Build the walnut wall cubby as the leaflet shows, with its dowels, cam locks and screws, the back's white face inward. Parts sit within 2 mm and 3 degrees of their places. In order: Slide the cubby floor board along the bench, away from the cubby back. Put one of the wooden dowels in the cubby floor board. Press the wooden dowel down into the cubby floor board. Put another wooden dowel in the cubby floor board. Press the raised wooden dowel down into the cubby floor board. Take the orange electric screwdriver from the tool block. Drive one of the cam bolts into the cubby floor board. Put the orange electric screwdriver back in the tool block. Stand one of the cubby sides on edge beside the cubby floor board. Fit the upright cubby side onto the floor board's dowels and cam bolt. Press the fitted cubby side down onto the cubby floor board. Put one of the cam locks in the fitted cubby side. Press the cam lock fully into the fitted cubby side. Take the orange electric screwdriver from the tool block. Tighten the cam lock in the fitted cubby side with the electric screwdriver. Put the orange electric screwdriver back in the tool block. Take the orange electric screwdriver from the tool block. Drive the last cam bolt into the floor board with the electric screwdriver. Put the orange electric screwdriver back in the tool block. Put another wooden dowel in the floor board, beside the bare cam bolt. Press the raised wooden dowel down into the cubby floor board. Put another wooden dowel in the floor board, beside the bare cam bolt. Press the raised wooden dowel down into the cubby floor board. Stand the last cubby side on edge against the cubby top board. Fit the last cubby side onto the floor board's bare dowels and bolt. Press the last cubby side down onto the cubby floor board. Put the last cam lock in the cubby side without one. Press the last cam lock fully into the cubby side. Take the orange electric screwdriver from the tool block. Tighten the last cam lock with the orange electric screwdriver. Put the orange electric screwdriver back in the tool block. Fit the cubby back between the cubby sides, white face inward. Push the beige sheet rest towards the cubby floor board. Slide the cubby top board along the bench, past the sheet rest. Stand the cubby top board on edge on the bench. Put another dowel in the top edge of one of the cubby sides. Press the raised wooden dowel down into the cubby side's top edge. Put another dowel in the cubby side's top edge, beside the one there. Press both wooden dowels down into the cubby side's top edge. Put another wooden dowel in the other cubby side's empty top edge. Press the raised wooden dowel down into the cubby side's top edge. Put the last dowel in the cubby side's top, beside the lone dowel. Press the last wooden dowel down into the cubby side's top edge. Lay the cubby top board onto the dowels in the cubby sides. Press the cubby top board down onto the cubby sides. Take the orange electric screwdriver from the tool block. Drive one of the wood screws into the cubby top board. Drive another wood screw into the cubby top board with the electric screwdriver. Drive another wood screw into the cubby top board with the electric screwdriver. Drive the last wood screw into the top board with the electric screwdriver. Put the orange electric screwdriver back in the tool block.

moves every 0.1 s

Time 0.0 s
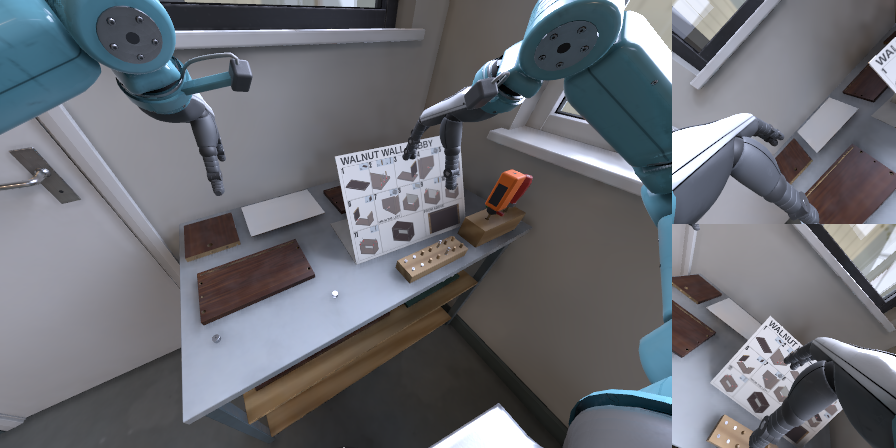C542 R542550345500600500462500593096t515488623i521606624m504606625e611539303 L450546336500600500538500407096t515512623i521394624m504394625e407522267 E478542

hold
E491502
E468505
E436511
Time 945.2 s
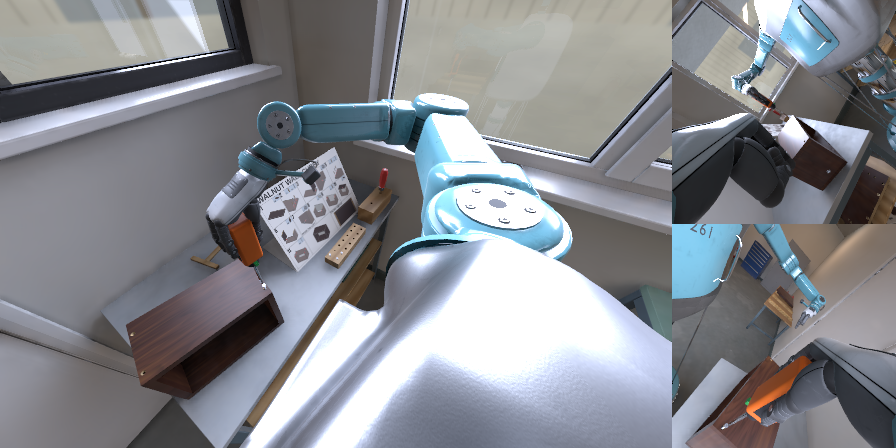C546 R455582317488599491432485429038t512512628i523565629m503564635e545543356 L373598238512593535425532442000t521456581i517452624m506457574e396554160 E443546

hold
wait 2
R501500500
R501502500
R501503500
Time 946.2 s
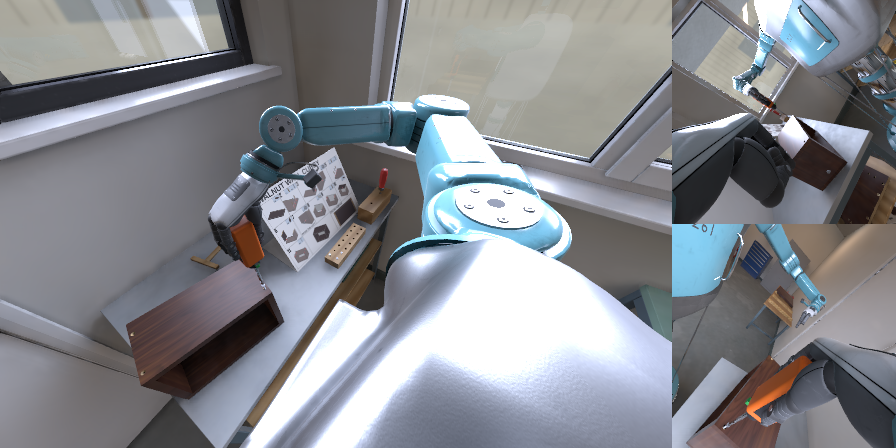C546 R456584317488599491432485429038t512512628i523565629m503564635e545543356 L373598238512593535425532442000t521456581i517452624m506457574e396554160 E443546

hold
hold
hold
hold
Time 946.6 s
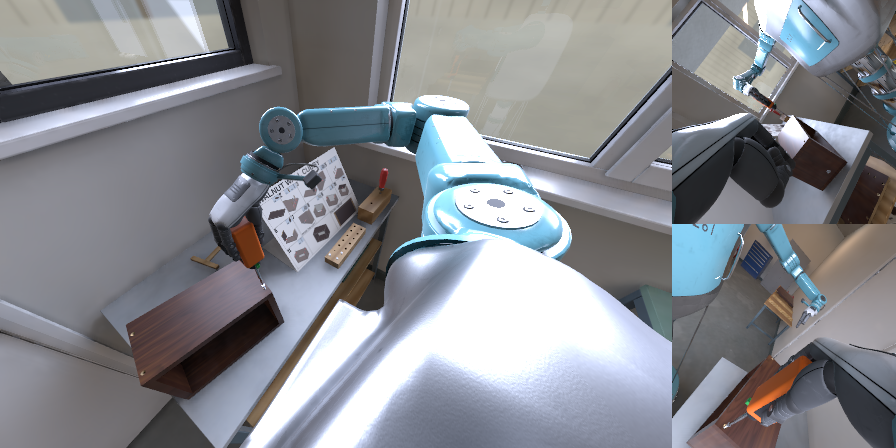C546 R456584317488599491432485429038t512512628i523566629m503564635e545543356 L373598238512593535425532442000t521456581i517452624m506457574e396554160 E443546

hold
hold
hold
hold
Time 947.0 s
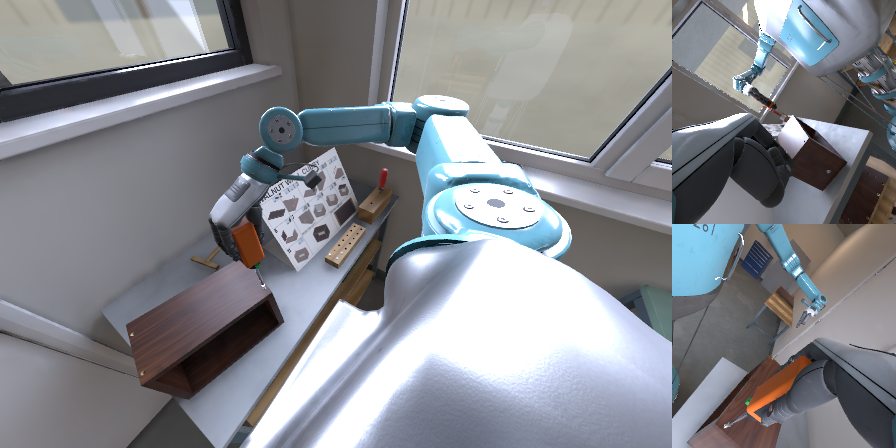C546 R456584317488599491432485429038t512512628i523566629m503564635e545543356 L373598238512593535425532442000t521456581i517452624m506457574e396554160 E443546

hold
R500503500
R500504500
R500506500
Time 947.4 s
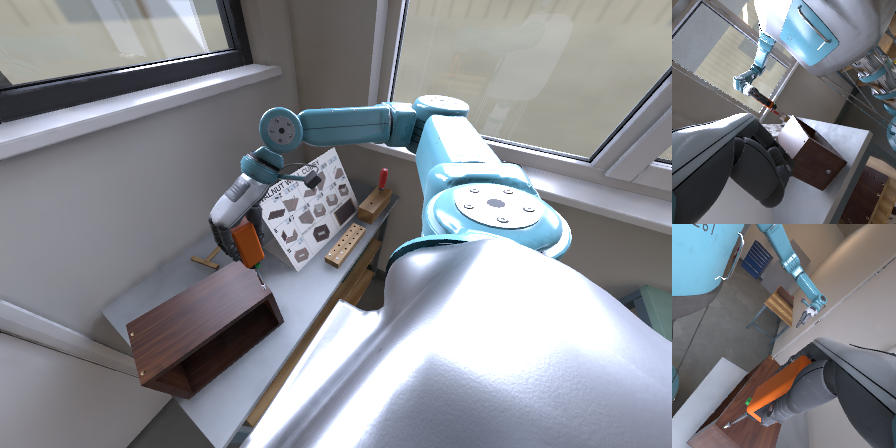C546 R456584317488599491432485429038t512512628i523566629m503564635e545543356 L373598238512593535425532442000t521456581i517452624m506457574e396554160 E443546

R500508500
R500509500
R500511500
R500511501
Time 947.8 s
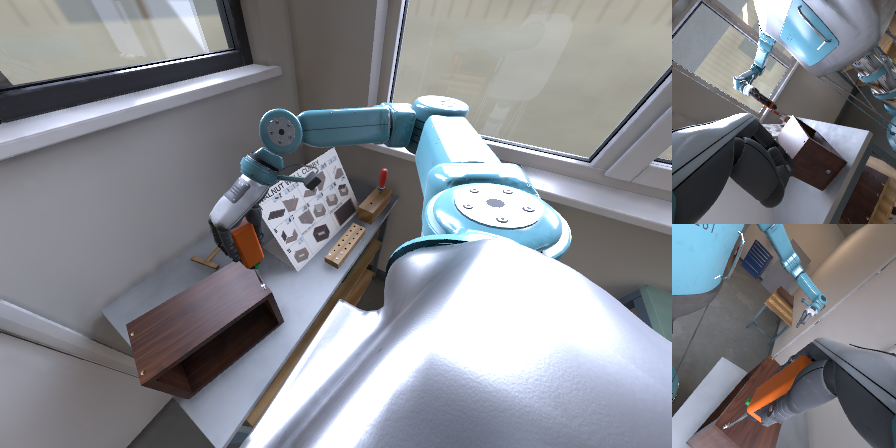C546 R455585317488599491432485428038t512512628i523565629m503564635e545543357 L373598238512593535425532442000t521456581i517452624m506457574e396554160 E443546

R500511501
hold
R500511501
R500511501
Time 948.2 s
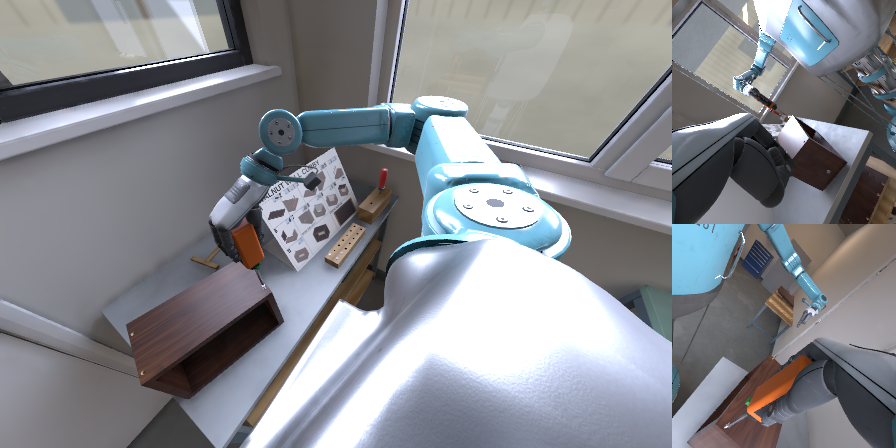C546 R455585317488599491432485428038t512512628i523565629m503564635e545543357 L373598238512593535425532442000t521456581i517452624m506457574e396554160 E443546

R500511501
hold
hold
hold
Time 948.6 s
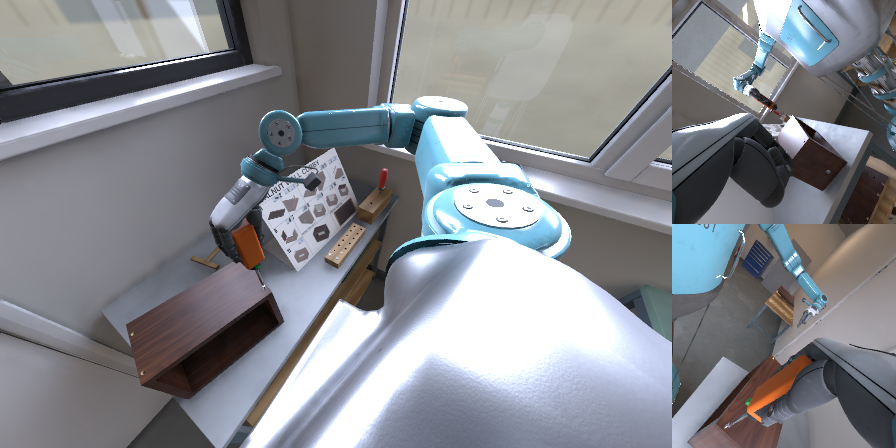C546 R455585317488599491432485428038t512512628i523565629m503564635e545544357 L373598238512593535425532442000t521456581i517452624m506457574e396554160 E443546

hold
hold
hold
hold
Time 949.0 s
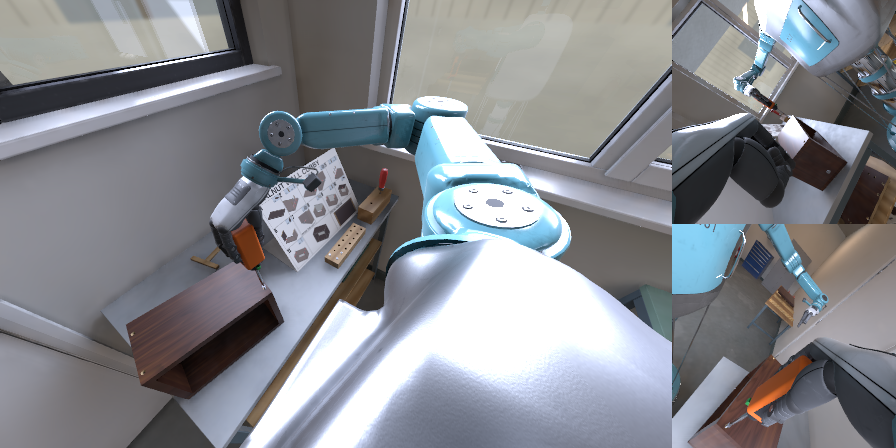C546 R456586317488599491432485428038t511512628i523565629m503564635e545544357 L373598238512593535425532442000t521456581i517452624m506457574e396554160 E443546

hold
hold
hold
hold
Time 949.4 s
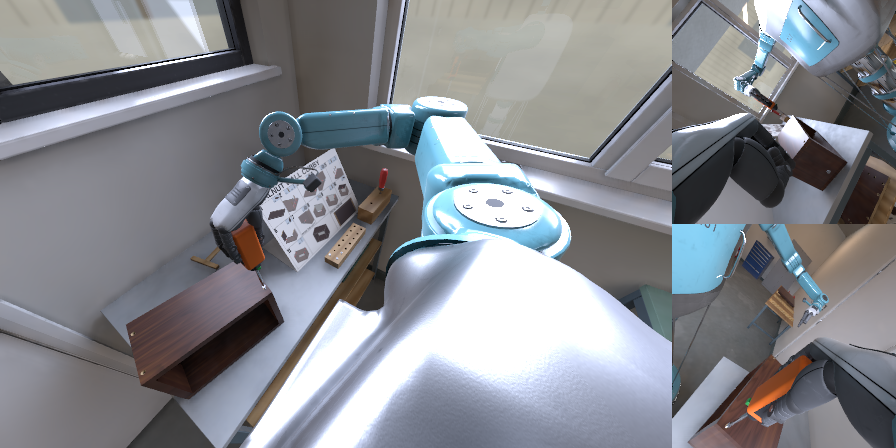C546 R456586317488599491432485428038t511512628i523565629m503564635e545544357 L373598238512593535425532442000t521456581i517452624m506457574e396554160 E443546

hold
hold
hold
hold
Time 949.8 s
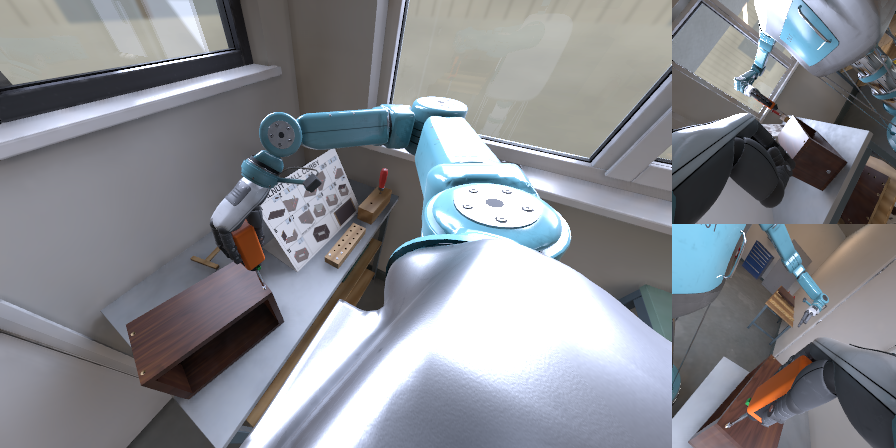C546 R456586317488599491432485428038t511512628i523565629m503564635e545544357 L373598238512593535425532442000t521456581i517452624m506457574e396554160 E443546

hold
hold
hold
hold
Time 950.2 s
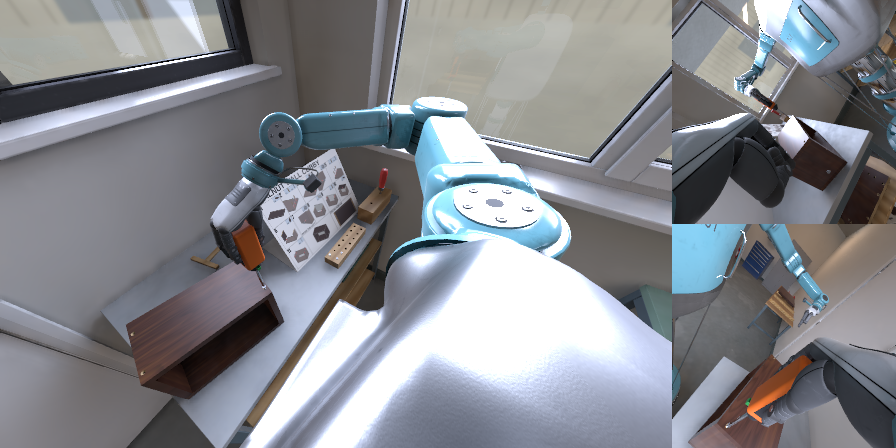C546 R456586317488599491432485428038t511512628i523565629m503564635e545544357 L373598238512593535425532442000t521456581i517452624m506457574e396554160 E443546

hold
hold
hold
hold
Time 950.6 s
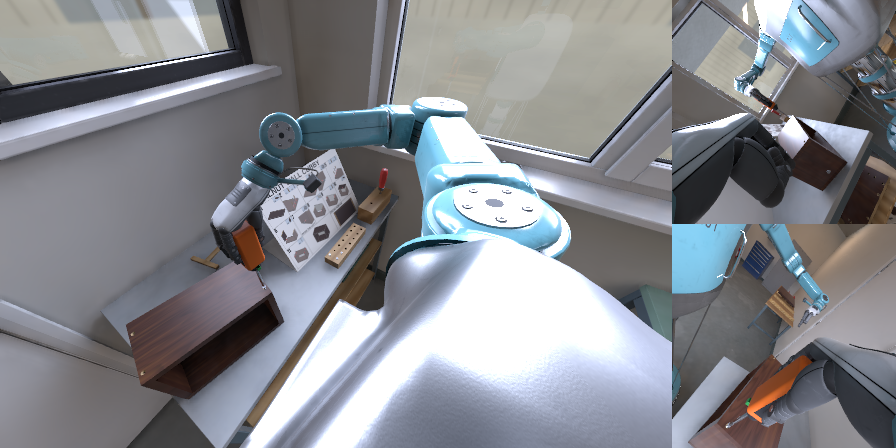C546 R456586317488599491432485428038t511512628i523565629m503564635e545544357 L373598238512593535425532442000t521456581i517452624m506457574e396554160 E443546

hold
hold
hold
hold
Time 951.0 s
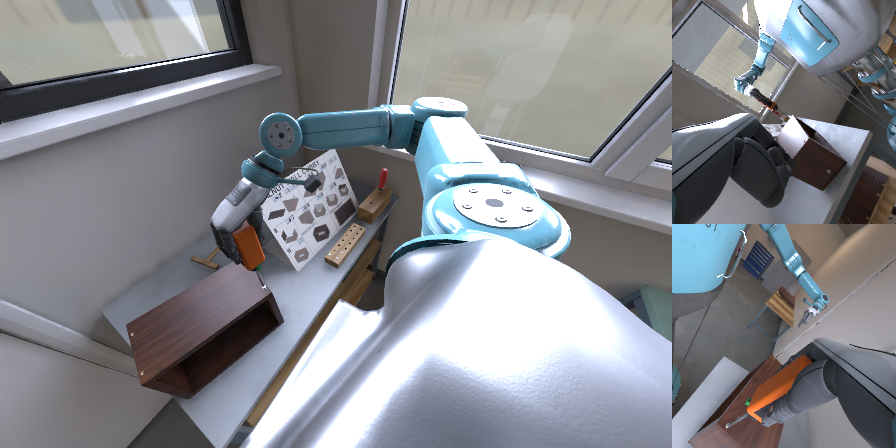C546 R456586317488599491432485428038t511512628i523565629m503564635e545544357 L373598238512593535425532442000t521456581i517452624m506457574e396554160 E443546

hold
hold
hold
hold
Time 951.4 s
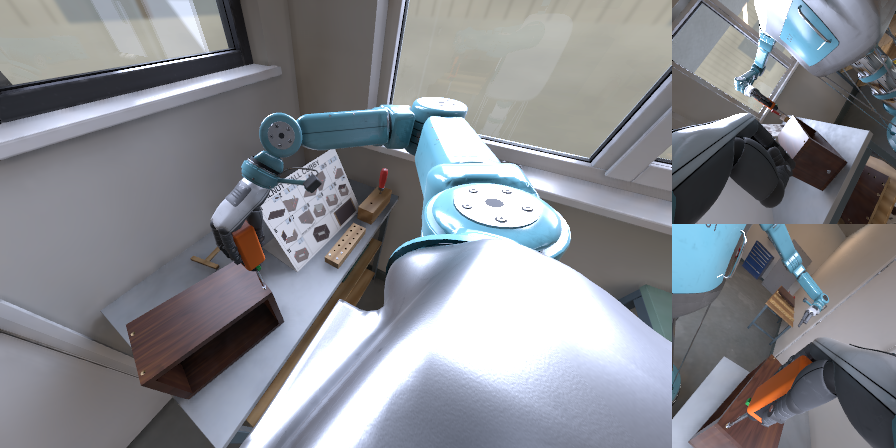C546 R456586317488599491432485428038t511512628i523565629m503564635e545544357 L373598238512593535425532442000t521456581i517452624m506457574e396554160 E443546

hold
R500508501
R500510501
hold
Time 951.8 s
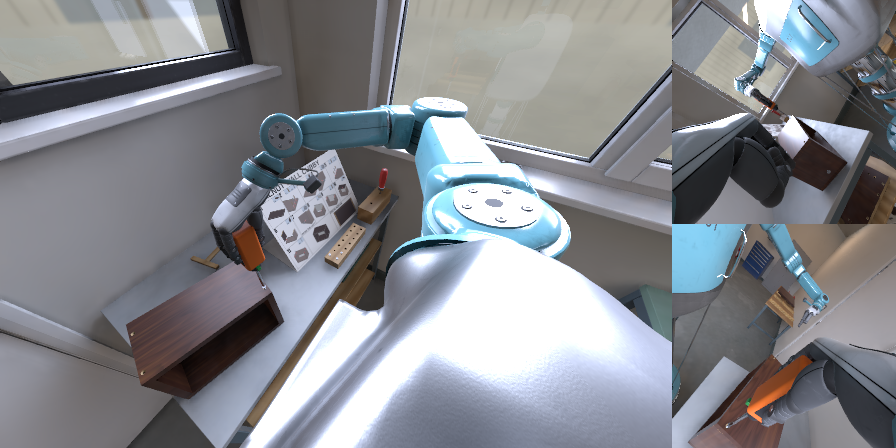C546 R456586317488599491432485428038t511512628i523565629m503564635e545544357 L373598238512593535425532442000t521456581i517452624m506457574e396554160 E443546

hold
R499510502
hold
R500511501
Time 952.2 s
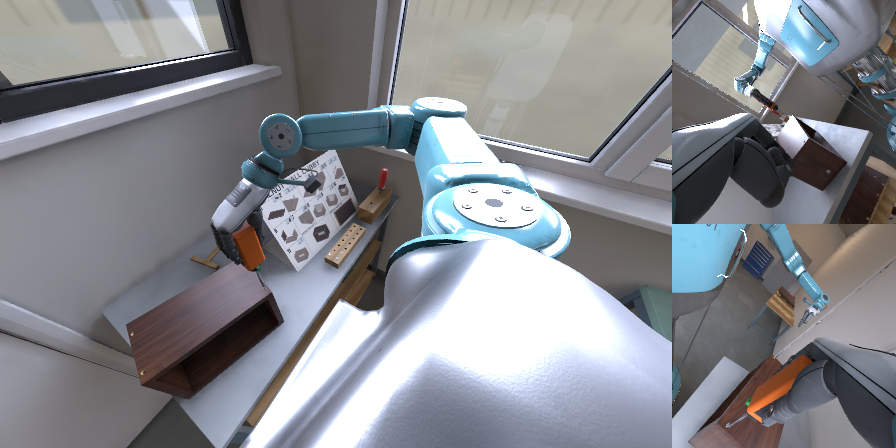C546 R455587317488599491432485428038t511512628i523565629m503565635e545544357 L373598238512593535425532442000t521456581i517452624m506457574e396554160 E443546

hold
hold
hold
R499511502
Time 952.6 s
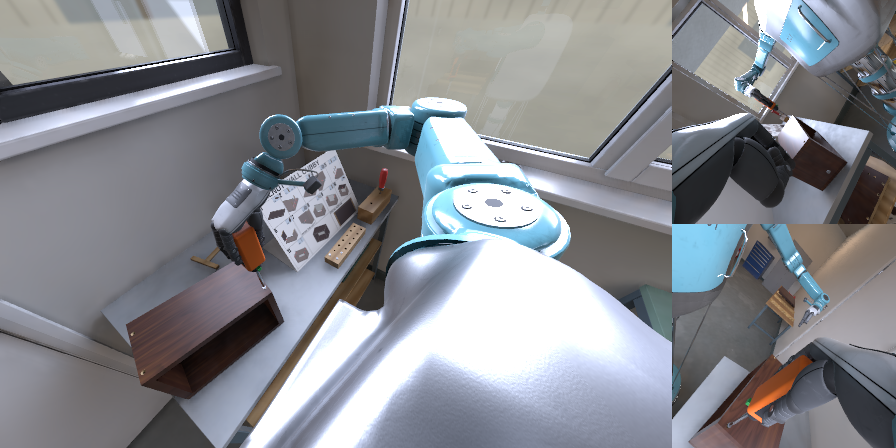C546 R456587317488599491432486428038t511512628i523565629m503565635e545544357 L373598238512593535425532442000t521456581i517452624m506457574e396554160 E443546

hold
hold
R500511502
hold
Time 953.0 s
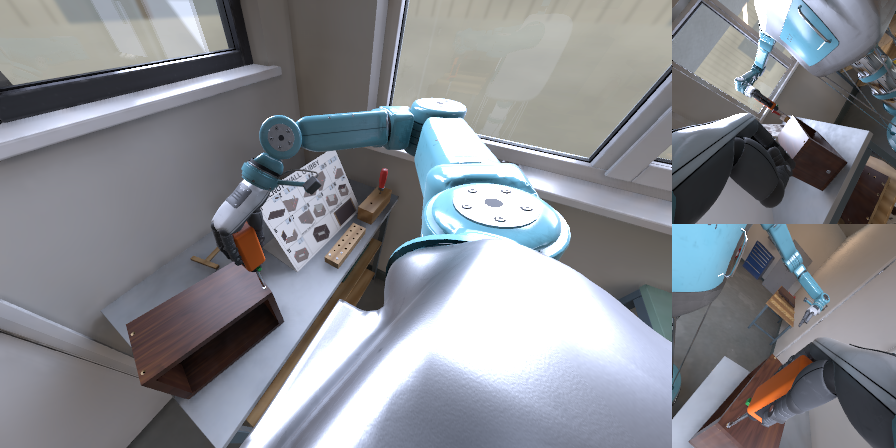C546 R456587317488599491432486428038t511512628i523565629m503565635e545544357 L373598238512593535425532442000t521456581i517452624m506457574e396554160 E443546

R500511501
hold
hold
R499511502
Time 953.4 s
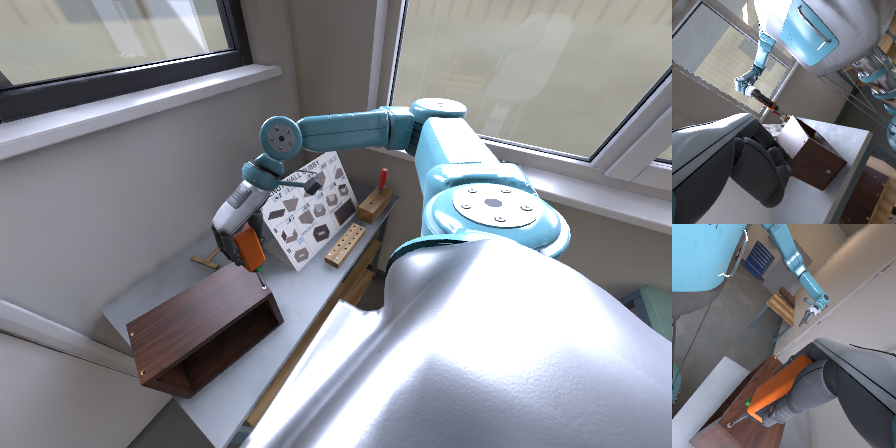C546 R456587317488599491432486428038t511512628i523565629m503565635e545544357 L373598238512593535425532442000t521456581i517452624m506457574e396554160 E443546

hold
R500511502
hold
hold
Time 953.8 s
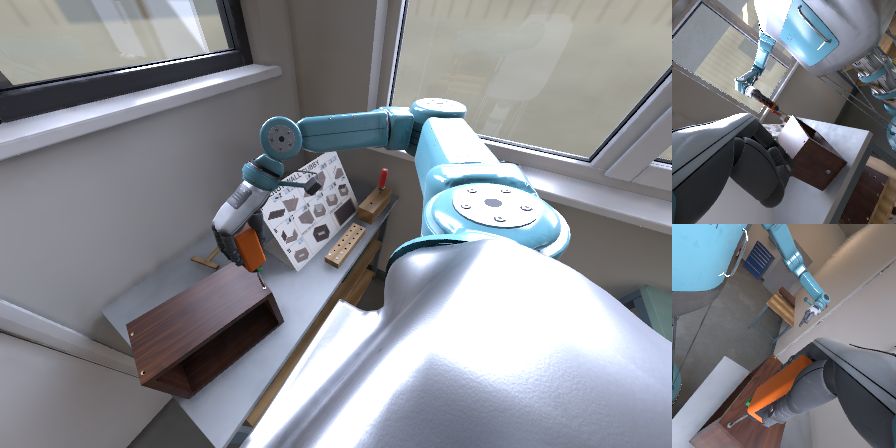C546 R456588317488599491432485428038t511512628i523565629m503565635e545544357 L373598238512593535425532442000t521456581i517452624m506457574e396554160 E443546

R499511502
hold
R500511502
R500511502
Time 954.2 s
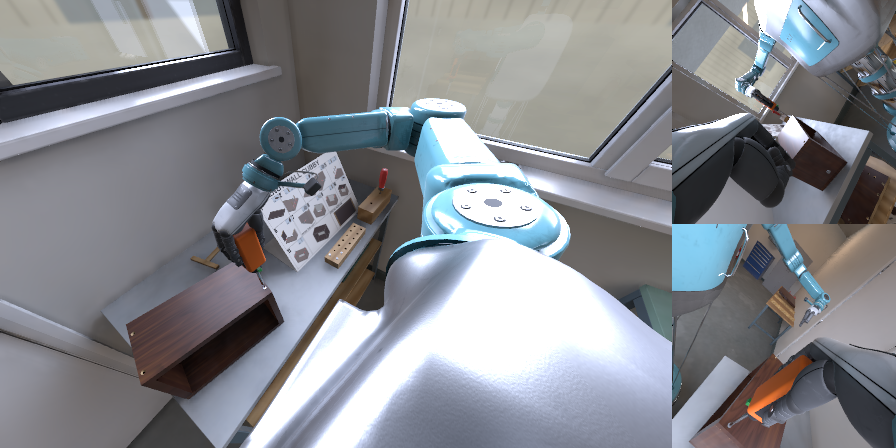C546 R456588317488599491432485428038t511512628i523565629m503565635e545544357 L373598238512593535425532442000t521456581i517452624m506457574e396554160 E443546

hold
R499512502
hold
hold
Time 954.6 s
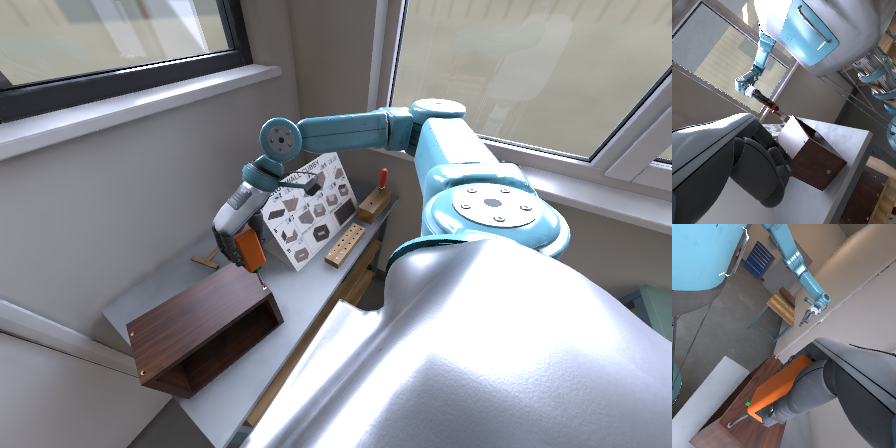C546 R455588317488599491433486428038t511512628i523565629m503565635e544544357 L373598238512593535425532442000t521456581i517452624m506457574e396554161 E443546

hold
hold
hold
hold
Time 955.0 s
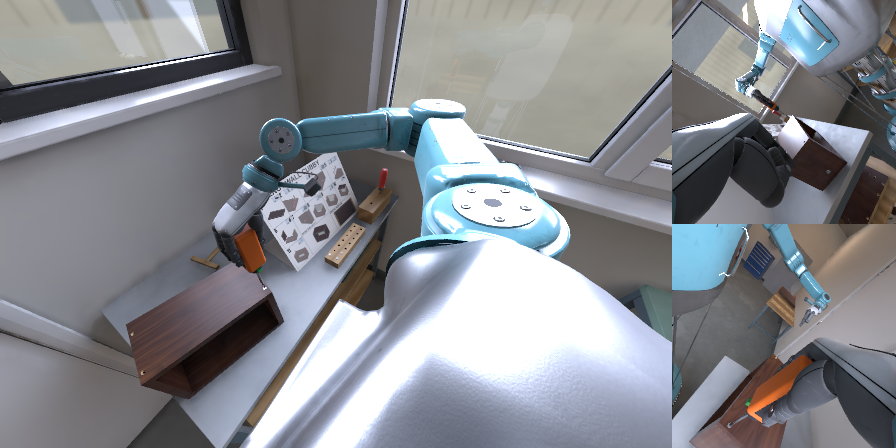C546 R455588317489599491433486428038t511512628i523565629m503565635e544545357 L373598238512593535425532442000t521456581i517452624m506457574e396554160 E443546

hold
hold
hold
hold
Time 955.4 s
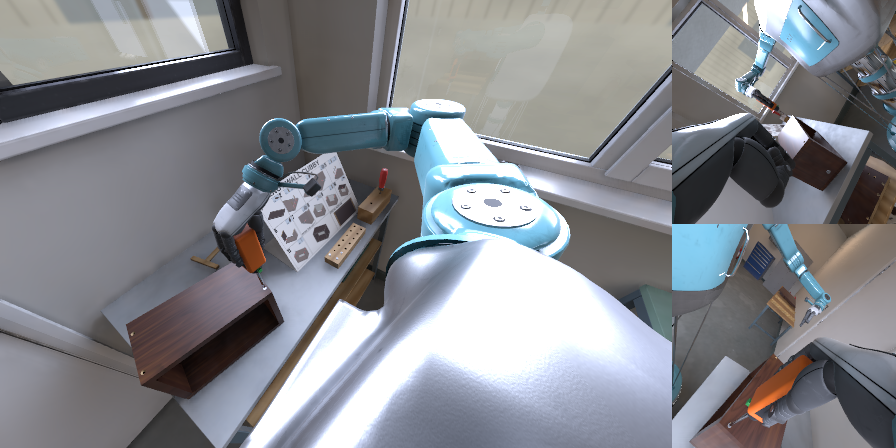C546 R455588317489599491433486427038t510512628i523565629m503565635e544545357 L373598238512593535425532442000t521456581i517452624m506457574e396554160 E443546

R500505501500501500500
R501498500
R500490500e501494500
R502482502e504491500
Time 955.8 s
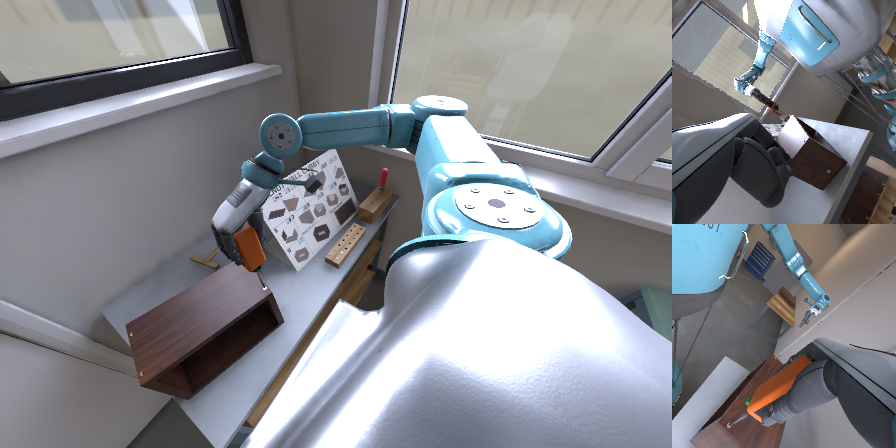C546 R456585317489599491433486428038t512512628i523566629m503565635e545543356 L374597238512593535425532441000t521456581i517452624m506457574e396554160 E443546

R510479513499502500500
R518483526499505500500
R525494537499507500500
R528506542499508500500
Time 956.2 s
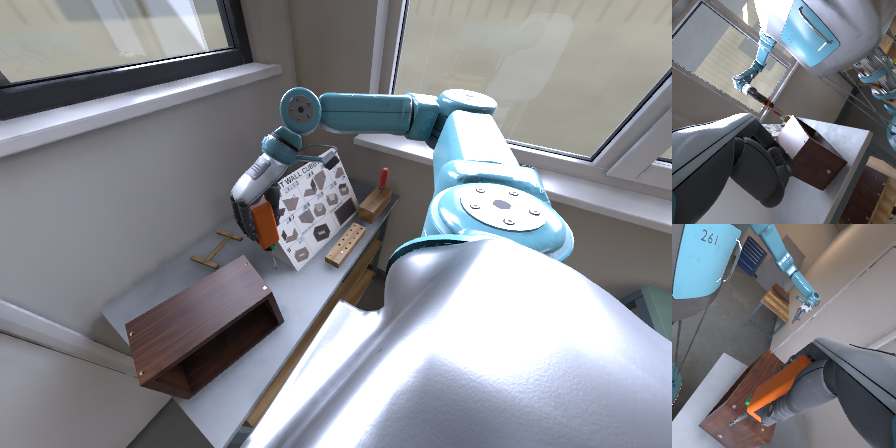C546 R464581328488599490427485433038t512512628i523566629m503564635e554541354 L374597238512593535425532442000t521456581i517452624m506457574e396554160 E443546

R529518542500508500500
R527525540500507500500
R526530538500506499500
R526531537500506499500
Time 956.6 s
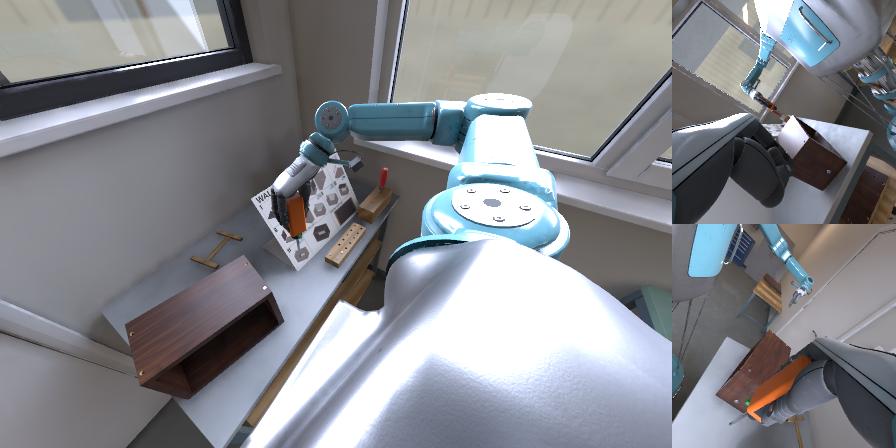C546 R475592345487599491421484441038t512512628i523566629m503564635e566540349 L374597238512593535425532442000t521456581i517452624m506457574e396554160 E443546

R526531537501506500500
R526531537501506500500
R526532536500506500500
R526531536500507500500
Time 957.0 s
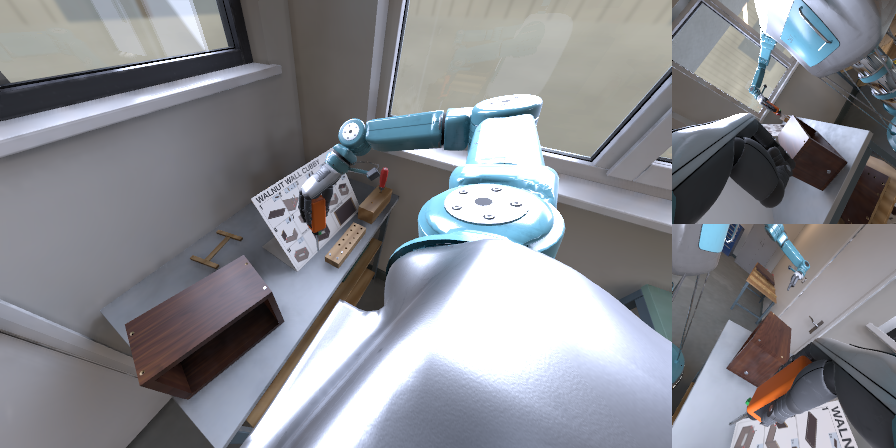C546 R486605361486599492416484448038t512512628i523566629m503564635e570540347 L374597238512593535425532441000t521456581i517452624m506457574e396554160 E443546

R523530533501506499500
R520529527501505499500
R512528517
R506525509
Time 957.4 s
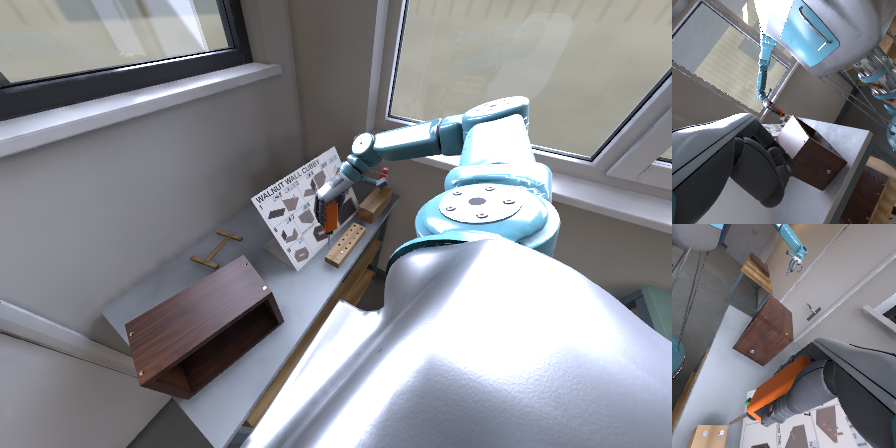C546 R493618371486599493413484453038t512512628i523566629m503564635e568542348 L374597238512593535425532441000t521456581i517452624m506457574e396554160 E443546

R502518503
R501510501
R500504499
hold
